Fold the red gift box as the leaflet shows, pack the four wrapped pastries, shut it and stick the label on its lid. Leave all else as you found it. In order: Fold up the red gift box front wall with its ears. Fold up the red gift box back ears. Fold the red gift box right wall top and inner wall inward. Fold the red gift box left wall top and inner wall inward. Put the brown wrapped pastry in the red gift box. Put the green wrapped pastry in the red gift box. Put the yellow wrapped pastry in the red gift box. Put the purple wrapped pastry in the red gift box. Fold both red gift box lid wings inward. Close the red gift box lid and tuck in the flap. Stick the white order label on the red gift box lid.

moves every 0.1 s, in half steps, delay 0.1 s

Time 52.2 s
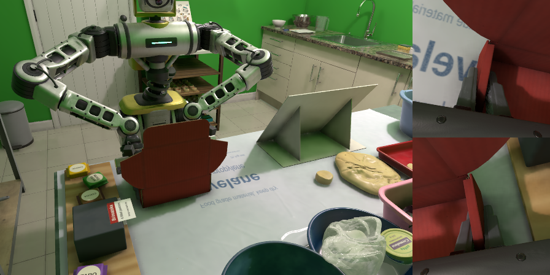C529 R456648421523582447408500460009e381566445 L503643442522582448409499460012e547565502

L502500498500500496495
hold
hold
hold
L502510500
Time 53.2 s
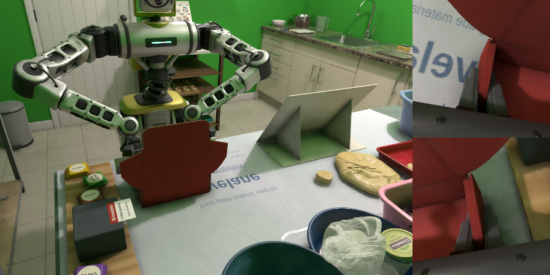C529 R456648421522582448408500460009e382566445 L504645442523582447408500460009e547566502

L502546504
L502548504
L502544504
hold
L502540502
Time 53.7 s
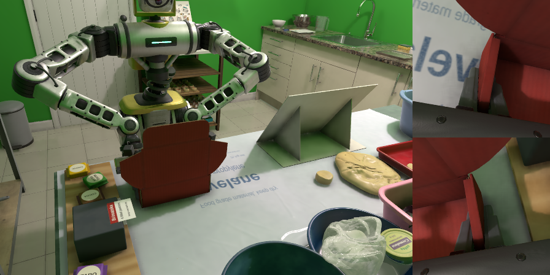C529 R456648421522582448408500460009e382566445 L503648442522583448408500461009e546568502

hold
L502536502
L502520500498498498500
R508500500 L506502498498500498500
R534498501498496498500 L530498501498498498500
R562498501498494498500 L558498504496496498500
R576500503498492498500 L570498509496494500500
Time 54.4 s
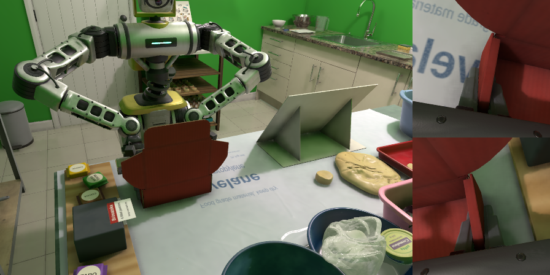C529 R458648421523582448408500460009e384566444 L506648442523583449408501460009e547567502

R576500503500492500500 L570500509498494500500
R576502503500492500500 L568500507500494498500
R576502503500492500500 L568500509500494498500
R576500505500492498500 L568500509498494500500
R576500503500492498500 L568500509498494500500
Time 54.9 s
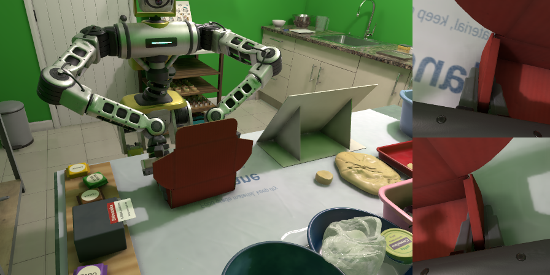C529 R479648421526582448411500455009e401569442 L525648445526583450411501455009e558564511

R576502503500492500500 L570500509500494498500
R570502503500492500500 L564500507500494498500
R544500504 L540500504
hold
R502500502
